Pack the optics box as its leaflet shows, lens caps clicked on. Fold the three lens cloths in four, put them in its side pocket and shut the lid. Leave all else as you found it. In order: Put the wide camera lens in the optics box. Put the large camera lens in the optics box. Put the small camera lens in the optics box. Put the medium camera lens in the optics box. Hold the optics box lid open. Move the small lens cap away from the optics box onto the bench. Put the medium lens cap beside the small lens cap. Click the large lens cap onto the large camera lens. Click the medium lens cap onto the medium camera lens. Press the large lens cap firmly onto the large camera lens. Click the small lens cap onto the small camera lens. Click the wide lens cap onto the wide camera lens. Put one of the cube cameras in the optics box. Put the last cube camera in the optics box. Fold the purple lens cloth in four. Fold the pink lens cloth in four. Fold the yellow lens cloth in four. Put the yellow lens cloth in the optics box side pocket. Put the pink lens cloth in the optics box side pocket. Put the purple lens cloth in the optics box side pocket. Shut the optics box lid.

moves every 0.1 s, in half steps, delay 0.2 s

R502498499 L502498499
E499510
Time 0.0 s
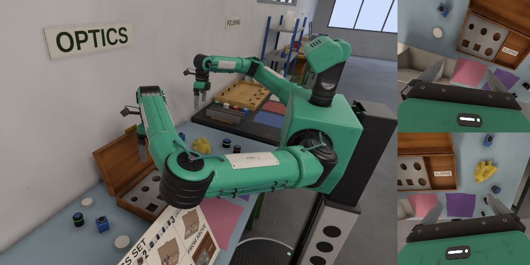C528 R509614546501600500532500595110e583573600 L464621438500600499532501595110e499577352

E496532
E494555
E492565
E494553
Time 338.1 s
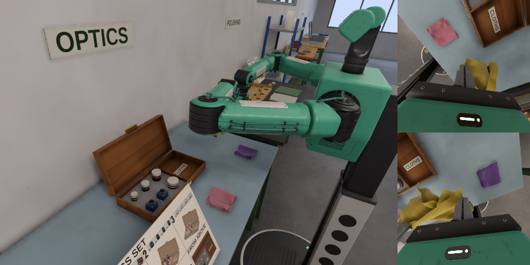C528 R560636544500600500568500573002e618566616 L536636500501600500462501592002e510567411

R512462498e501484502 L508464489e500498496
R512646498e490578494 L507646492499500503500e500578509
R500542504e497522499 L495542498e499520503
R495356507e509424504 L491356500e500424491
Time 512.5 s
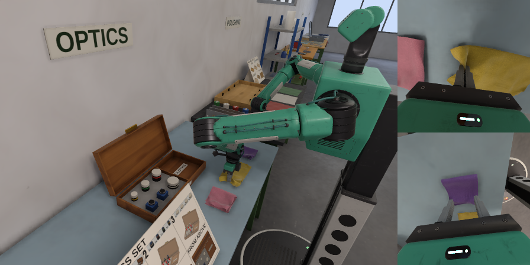C528 R593675574497600494589500454049e655572629 L553702500500600501546499589002e515593434

hold
hold
L504498498
L504492498498500501500e499490512
L502486499
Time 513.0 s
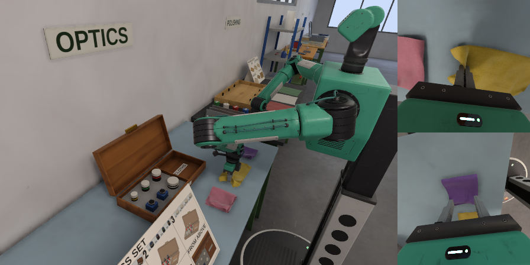C528 R593675574497600494589500454049e655572629 L553702500500600501546499589002e515593434

L502478499
L503470501
L504464503
L505454504
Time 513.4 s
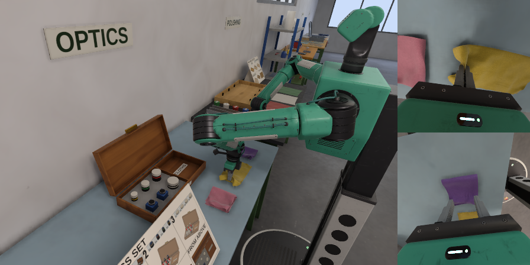C528 R593675574497600494589500454049e655572629 L553699501500600500546500589002e514591435

L506444506
L508438511
L510438515
L510460511
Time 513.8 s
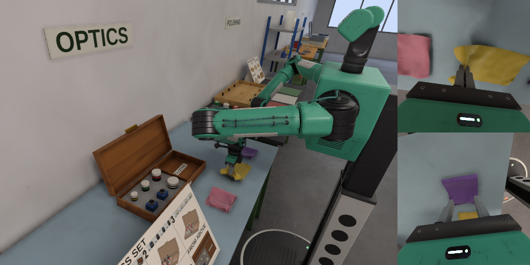C528 R593675574497600494589500454049e655572629 L554689502500600500546500589002e513585434

hold
hold
hold
hold
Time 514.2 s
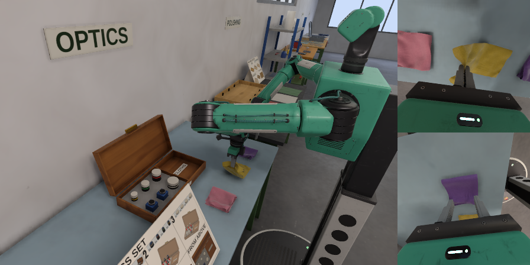C528 R593675574497600494589500454049e655572629 L555680505500600500546500589002e512580436

L502494499
L508470511
L518442525
L518430526
